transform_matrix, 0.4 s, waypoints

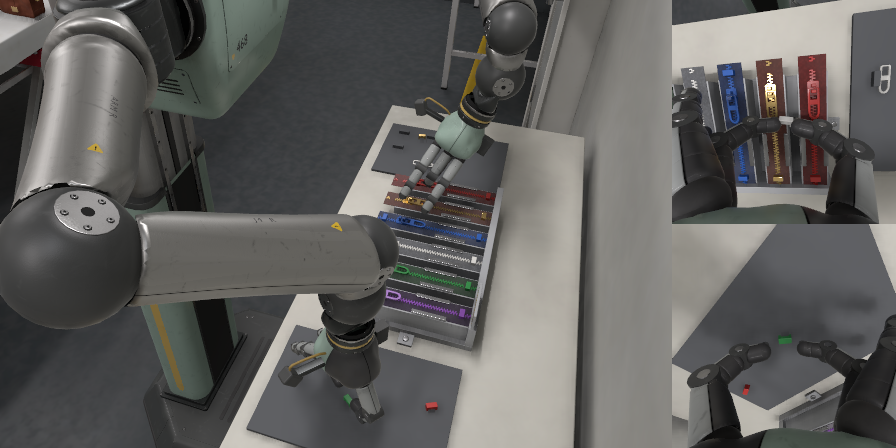R 385 -333 29, -2 2 -100, -78 62 3, 26, tips 0 -23 129, 23 103 129, 0 21 130, -23 103 129. L 408 109 93, -36 -7 -93, 14 98 -13, 10, tips 0 16 129, 23 -91 138, 0 -11 131, -23 -91 138. Base. Camera 511 -760 761, -23 70 -67, 95 31 0
right matrix: -0.624 -0.781 -0.021 0.385 -0.781 0.624 0.025 -0.333 -0.006 0.032 -0.999 0.029; gripper: 0.026; thumb: 0.000 -0.023 0.129; index: 0.023 0.103 0.129; middle: 0.000 0.021 0.130; ring: -0.023 0.103 0.129
left matrix: -0.921 0.144 -0.362 0.408 0.179 0.982 -0.067 0.109 0.346 -0.126 -0.930 0.093; gripper: 0.010; thumb: 0.000 0.016 0.129; index: 0.023 -0.091 0.138; middle: 0.000 -0.011 0.131; ring: -0.023 -0.091 0.138
base: 0.000 0.000 0.000

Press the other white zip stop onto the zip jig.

right matrix: -0.624 -0.781 -0.021 0.385 -0.781 0.624 0.024 -0.333 -0.006 0.032 -0.999 0.029; thumb: 0.000 -0.022 0.129
left matrix: -0.802 -0.379 -0.461 0.430 -0.253 0.916 -0.312 0.158 0.540 -0.133 -0.831 0.093; gripper: 0.000; thumb: 0.000 0.014 0.128; middle: 0.000 -0.008 0.130; ring: -0.023 -0.091 0.137
